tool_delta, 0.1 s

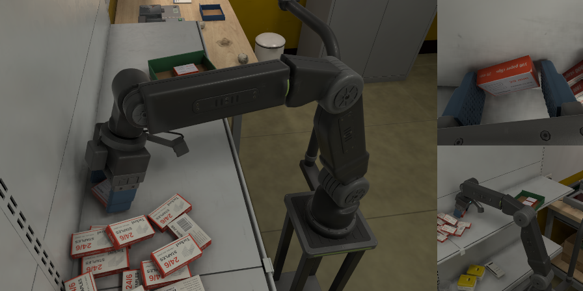R -172 453 379, -31 93 -21, 55 0 -83, 64. Camera 474, 1 68 74, 100 -2 0

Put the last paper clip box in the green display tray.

R500500500500500500463
